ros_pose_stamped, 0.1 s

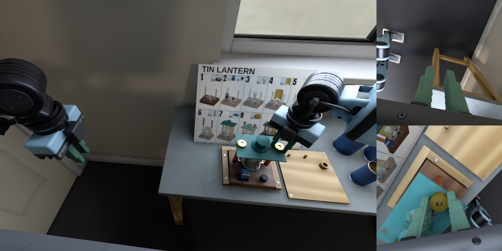R 512 -238 148, 0 -1 -100, -64 -77 0, 24. L 391 304 206, 0 1 -100, 100 7 0, 17. Base. Head 6 50. Camera 199 8 583, 64 7 -77, 11 -99 0
right_pose: {position: {x: 0.5121, y: -0.2381, z: 0.1480}, orientation: {x: 0.940, y: -0.340, z: 0.004, w: 0.003}}
right_gripper: {position: 0.0244}
left_pose: {position: {x: 0.3911, y: 0.3037, z: 0.2056}, orientation: {x: -0.681, y: -0.733, z: -0.004, w: 0.001}}
left_gripper: {position: 0.0166}
base: {forward: 0.0000, left: 0.0000, turn_left: 0.000}
head: {pan: 0.107, tilt: 0.871}

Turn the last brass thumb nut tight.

right_pose: {position: {x: 0.5122, y: -0.2382, z: 0.1480}, orientation: {x: 0.818, y: -0.575, z: 0.001, w: 0.000}}
right_gripper: {position: 0.0166}
left_pose: {position: {x: 0.3908, y: 0.3037, z: 0.2057}, orientation: {x: -0.681, y: -0.733, z: -0.004, w: 0.000}}
base: {forward: -0.0001, left: -0.0001, turn_left: 0.000}
